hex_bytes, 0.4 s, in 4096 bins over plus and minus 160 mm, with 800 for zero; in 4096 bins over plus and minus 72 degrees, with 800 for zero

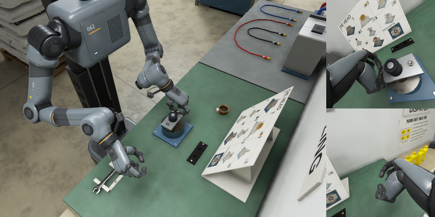R -85 734 373, 71 70 7, 11 -1 -99, 9, tips 17 28 108, 26 64 109, 6 44 75, -13 40 66. L 50 824 691, 1 100 1, -94 1 33, 4, tips 18 -32 106, 25 -62 108, 6 -44 71, -13 -40 63. Base. Camera 918, -2 76 65, 100 3 0

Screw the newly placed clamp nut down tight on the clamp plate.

800800800800800800E8A8008008008008008008008008008008008007FE80B7F8803808607FF48027CE7F08018407EE800800819800800819800800800
